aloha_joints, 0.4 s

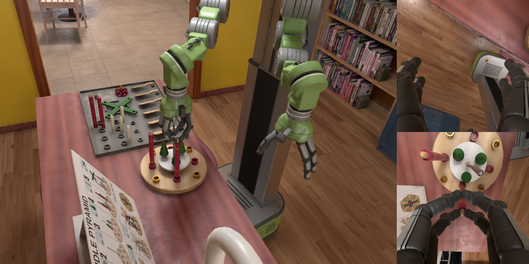R joints -41 51 15 37 47 -130 -84, 522 215 208, 0 -1 -100, -99 14 0, 0, tips 18 -8 146, 18 5 146, -18 9 147, -18 -12 147. L joints 47 -27 96 46 65 -154 124, 332 498 237, 1 0 -100, 27 -96 0, 126, tips 18 74 147, 18 -74 147, -18 -74 147, -18 74 147. Torso joints 798. Base. Camera 965 945 879, -47 -64 -61, -83 56 4
[0.826, -0.463, 1.684, 0.798, 1.128, -2.691, 2.159, 1.00, 0.018, 0.074, 0.147, 0.018, -0.074, 0.147, -0.018, -0.074, 0.147, -0.018, 0.074, 0.147, -0.721, 0.886, 0.264, 0.648, 0.826, -2.262, -1.463, 0.00, 0.018, -0.008, 0.146, 0.018, 0.005, 0.146, -0.018, 0.009, 0.147, -0.018, -0.012, 0.147, 0.798, 0.000, 0.000, 0.000]

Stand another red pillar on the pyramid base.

[0.826, -0.463, 1.684, 0.799, 1.128, -2.691, 2.159, 1.00, 0.018, 0.074, 0.147, 0.018, -0.074, 0.147, -0.018, -0.074, 0.147, -0.018, 0.074, 0.147, -0.719, 0.873, 0.273, 0.655, 0.830, -2.268, -1.460, 0.00, 0.018, -0.005, 0.145, 0.018, 0.002, 0.144, -0.018, 0.003, 0.145, -0.018, -0.006, 0.145, 0.798, 0.000, 0.000, 0.000]
